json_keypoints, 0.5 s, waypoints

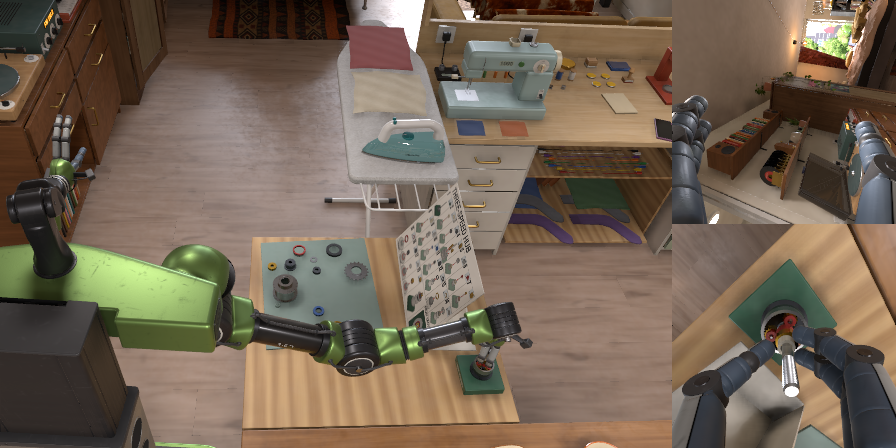R 254 -911 858, -4 0 -100, -88 48 3, 16, tips 0 -17 146, 12 16 147, -12 16 147. L 643 220 1176, 95 0 32, 32 0 -95, 126, tips 0 75 145, 12 -74 147, -12 -74 147. Base. Camera -622 -440 2203, 70 -3 -71, 3 -100 7
{"right": {"points": [258.5, -911.0, 977.8, 270.0, -919.3, 857.3, 238.4, -902.0, 858.5], "thumb": [0.0, -17.0, 145.9], "index": [11.5, 16.1, 147.2], "middle": [-11.5, 16.1, 147.2]}, "left": {"points": [529.0, 219.9, 1137.4, 666.0, 219.8, 1106.7, 619.2, 219.8, 1245.1], "thumb": [0.0, 75.2, 145.4], "index": [11.5, -74.1, 146.5], "middle": [-11.5, -74.1, 146.5]}, "base": [0.0, 0.0, 0.000]}

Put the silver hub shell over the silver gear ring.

{"right": {"points": [259.2, -910.6, 1002.1, 271.7, -919.5, 881.5, 238.0, -901.0, 882.8], "thumb": [0.0, -17.7, 145.8], "index": [11.5, 17.1, 146.2], "middle": [-11.5, 17.1, 147.2]}, "left": {"points": [529.1, 220.0, 1137.4, 666.2, 219.8, 1106.6, 619.4, 220.0, 1245.0]}, "base": [-0.1, -0.2, 0.000]}
